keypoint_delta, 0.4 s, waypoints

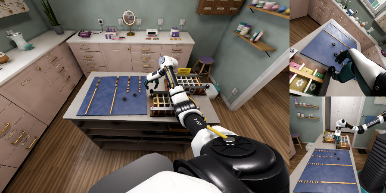R 49 543 574, -2 100 1, -100 -3 7, 38, tips 15 20 125, 24 73 125, 6 74 125, -10 40 66, -22 39 60. Base. Head -26 48. Camera 674, 0 75 67, 100 0 0

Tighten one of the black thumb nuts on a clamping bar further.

R504517500487500500513501498t501507499i499497499m500498499r500500499l500500500 B500500500
